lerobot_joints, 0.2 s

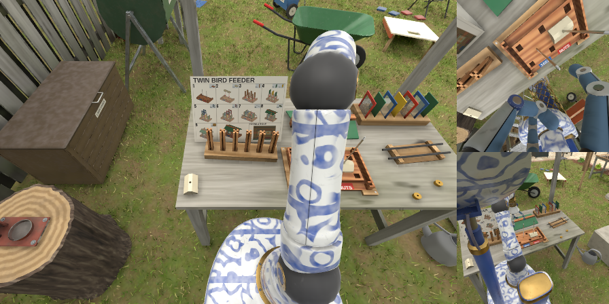R joints -8 35 -35 83 10 76 129, 507 -162 1064, -20 -9 -98, -89 -40 22, 99, tips 0 27 98, 63 36 147, -63 36 147. Torso joints 578. Base. Head 0 54. Camera 13 151 1593, 59 0 -81, 0 -100 0
{"j1.pos": -7.6, "j2.pos": 35.1, "j3.pos": -35.0, "j4.pos": 83.0, "j5.pos": 10.1, "j6.pos": 76.0, "j7.pos": 129.1, "grip.pos": 70, "thumb_x.pos": 0.0, "thumb_y.pos": 26.9, "thumb_z.pos": 98.0, "index_x.pos": 63.1, "index_y.pos": 36.1, "index_z.pos": 146.8, "middle_x.pos": -63.2, "middle_y.pos": 36.1, "middle_z.pos": 146.8, "t1.pos": 578.1, "forward.pos": 0.0, "left.pos": 0.0, "turn_left.pos": 0.0, "pan.pos": 0.0, "tilt.pos": 54.0}

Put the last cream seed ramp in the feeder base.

{"j1.pos": -15.5, "j2.pos": 31.0, "j3.pos": -33.4, "j4.pos": 92.6, "j5.pos": 7.8, "j6.pos": 69.1, "j7.pos": 129.7, "grip.pos": 69, "thumb_x.pos": 0.0, "thumb_y.pos": 26.3, "thumb_z.pos": 97.1, "index_x.pos": 63.2, "index_y.pos": 36.2, "index_z.pos": 146.8, "middle_x.pos": -63.7, "middle_y.pos": 36.6, "middle_z.pos": 146.8, "t1.pos": 578.1, "forward.pos": -0.1, "left.pos": 0.1, "turn_left.pos": 0.0, "pan.pos": 0.1, "tilt.pos": 54.0}
